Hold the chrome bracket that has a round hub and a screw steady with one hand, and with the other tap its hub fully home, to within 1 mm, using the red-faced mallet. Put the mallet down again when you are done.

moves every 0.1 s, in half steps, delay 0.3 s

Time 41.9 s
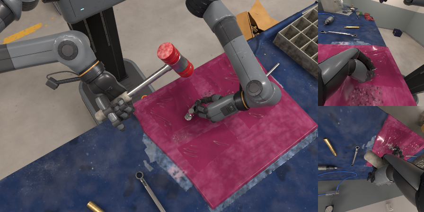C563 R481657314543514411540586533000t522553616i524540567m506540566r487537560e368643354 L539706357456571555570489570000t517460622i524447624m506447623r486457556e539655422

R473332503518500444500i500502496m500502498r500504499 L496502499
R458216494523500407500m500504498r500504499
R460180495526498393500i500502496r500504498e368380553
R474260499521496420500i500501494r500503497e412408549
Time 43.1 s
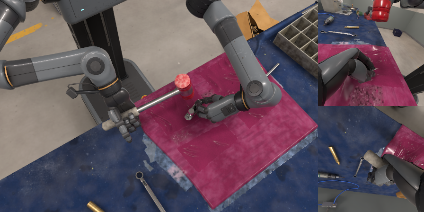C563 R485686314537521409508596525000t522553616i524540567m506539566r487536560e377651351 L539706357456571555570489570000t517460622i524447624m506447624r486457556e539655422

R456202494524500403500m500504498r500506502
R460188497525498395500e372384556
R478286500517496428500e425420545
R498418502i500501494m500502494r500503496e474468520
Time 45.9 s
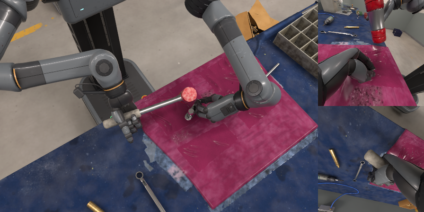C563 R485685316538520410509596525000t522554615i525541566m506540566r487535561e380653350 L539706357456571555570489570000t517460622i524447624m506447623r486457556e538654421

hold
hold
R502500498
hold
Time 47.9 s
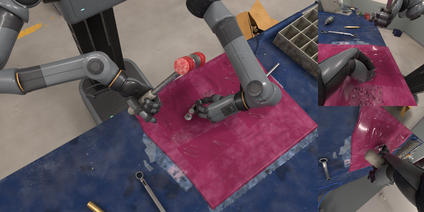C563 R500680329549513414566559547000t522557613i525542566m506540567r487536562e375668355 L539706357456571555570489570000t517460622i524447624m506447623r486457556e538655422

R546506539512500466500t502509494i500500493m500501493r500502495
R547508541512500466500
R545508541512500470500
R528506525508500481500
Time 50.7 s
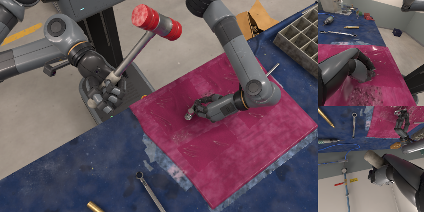C563 R476630313523474406577564501000t523559610i525542566m506541567r487537564e368656356 L539706357457571555570489570000t517460622i524446624m506447623r486457556e539655422

R557822510470500606500t501504499i500499496m500499498r500502494
R533676510t502507496i500499495m500499497
R486408501512498468500i500500493m500501495r500501493
R449230489531500408500m500502494
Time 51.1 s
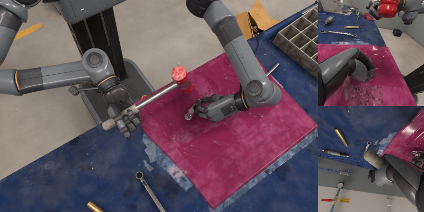C563 R485679314537475410531594486000t523558612i525542566m506540566r487536562e374666355 L539706357456571555570489570000t517460622i524447624m506447623r486457556e539655422

R443172490534498390500t502510494i500500493r500502495
R454240496528496414500e463436503
R482368499514498456500e490476500
R509530498499500506500
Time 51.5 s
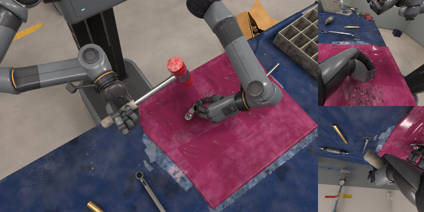C563 R481655313529473408555583493000t523557611i525541566m506539565r487535560e373664355 L539706357456571555570489570000t517460622i524447624m506447623r486457556e538655422

R531680498483502558500
R546778502473502591500
R555818510470500606500
R544744514479500584500t501504499i500501498m500502500r500504499
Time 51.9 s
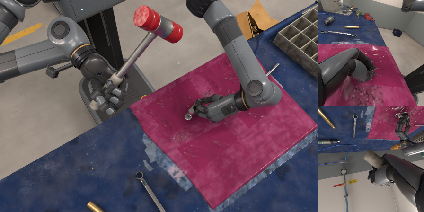C563 R478640313525473407569572498000t523557611i525541566m506539565r487534560e367657356 L539706357456571555570489570000t517460622i524447624m506447623r486457556e539655422

R499492504503500496500t502508496i500502497m500503500r500505500
R459266490527500420500t502510493i500502496m500505500r500506502
R441178487534498392500t502511493i500501494m500504498r500505500
R448202495531496400500t502511492i500500493m500503496r500504498 L496502499
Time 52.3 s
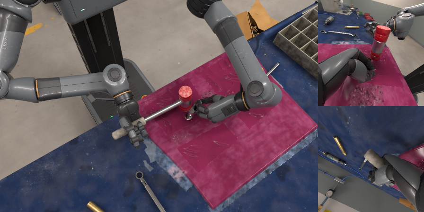C563 R488693316541477412516597482000t523557612i525541566m506539566r487534561e382673355 L540707357456571555571489570000t517461622i524447624m506447624r486457556e539655422

R474328499519498440500t503511492i500500493m500501494r500502495
R500474498504500489500 Lt506462477i499511495
R525638496488502545500 L501506496
R542754502477502583500t501503500i500500497m500499498r500502494
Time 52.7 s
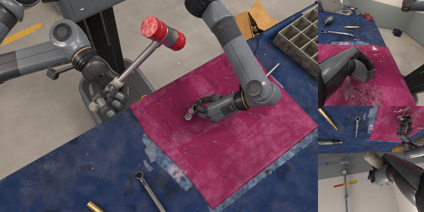C563 R476631313523473407575566500000t523558610i525542566m506542567r487537564e367656356 L539706357457571555570489570000t517460622i524446624m506447623r486457556e538654421

R552814507471500602500t502506497i500500495m500498496r500502493
R552796514472500599500t502509494i500500494r500501493
R515574507493500525500t502510493i500500493m500499494r500501493
R469314494522498437500t502511493m500501494 L496504499
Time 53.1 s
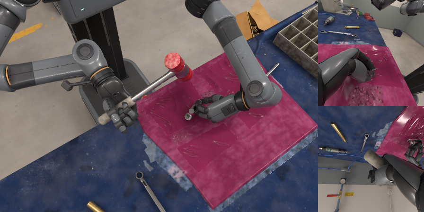C563 R481659313531474408552585493000t523559610i525542566m506541566r487536562e371661355 L539706357456571555570489570000t516460622i524447624m506447623r486457556e538654421

R443190488533498398500t503512492m500502495r500503497
R442182493534498394500e440414505 L494500501
R464286497524498427500e469452504 L498504500
R492432499
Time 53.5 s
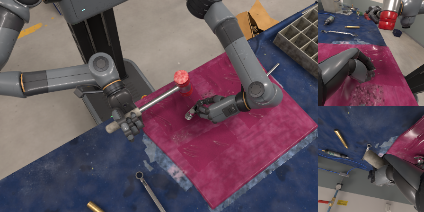C563 R483666313533473409544589490000t523558610i525542566m506539565r487534560e375667355 L540707357456571555570489570000t516460622i524447624m506447624r486457556e538654421

R521598496490502531500t501504499i500500497m500503500r500505500 L501506496
R541740499477502579500t502507497i500501496m500504500r500505501
R550814505471502602500t502510493i500501494m500505499r500506501
R555822512470500606500t503512492
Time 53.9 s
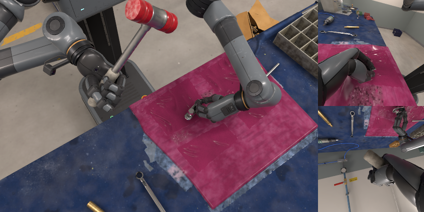C563 R477633313523473406575566500000t523558610i525542566m506539565r487534561e367655356 L539706357456571555570489570000t516460622i524447624m506447624r486457556e539655422

R530660512486498554500t503512492i500500493m500502496r500503497
R491436502508498479500t503513491m500501494r500502494
R474366495517500454500t500502501i500499498m500497497r500500494 L494500501
R484430501t501505498i500499496m500496495r500501492
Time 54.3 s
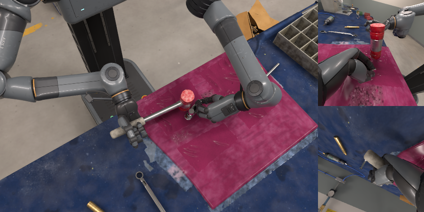C563 R488697316542478412511598481000t523559610i525543566m506542567r487538564e381672355 L540707357456571555570489570000t516460622i524447624m506447624r486457556e539655422

R498486498505500493500t502507496i500498495m500496495r500501492
Rt502510493i500499493m500497493r500501492
R503500496i500500492m500499493 L500506498
R498498500505500497500t502511493m500502494r500502494
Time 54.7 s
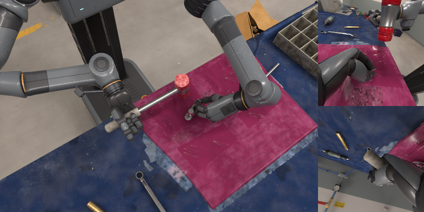C563 R484679316538475411530594486000t523557612i525542566m506540566r487536561e376668355 L539706357457571555570489570000t516460622i524446624m506447623r486457556e538654421

hold
hold
R482400489506508465500
R461300479509514430500
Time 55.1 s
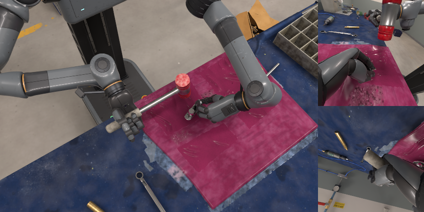C563 R485679315538475411531594487000t523558611i525542566m506538565r487535560e376668355 L539706357456571555570489570000t516460622i524447624m506447624r486457556e538655421

R453262479509516418500 Lt508462477i499510496
R457282480508516424500
R476368487507508452500
R497476495500502488500
